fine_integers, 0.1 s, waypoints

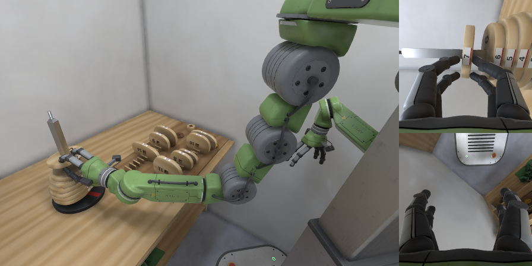R 260 -141 131, 0 0 -100, 0 100 0, 126, tips 18 -74 147, 18 74 147, -18 74 147, -18 -74 147. L 262 778 198, 54 84 -3, -1 -2 -100, 21, tips 18 19 146, 18 -18 146, -18 -19 146, -18 17 146. Base. Camera -273 480 637, 82 -20 -53, -19 -98 8
26022,-14093,13114,-9,-31414,12,12610,1842,-7384,14667,1842,7366,14673,-1842,7366,14673,-1842,-7366,14673,26169,77784,19759,-15493,4539,-4508,2080,1845,1857,14597,1842,-1822,14604,-1842,-1859,14614,-1842,1741,14636,0,0,0

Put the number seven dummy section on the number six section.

26020,-14097,13114,-13,-31421,1,12610,1842,-7381,14668,1842,7362,14674,-1842,7362,14674,-1842,-7362,14674,26045,77477,19502,-15491,4538,-4510,1997,1845,1815,14580,1842,-1797,14601,-1842,-1893,14609,-1842,1759,14632,9,9,1
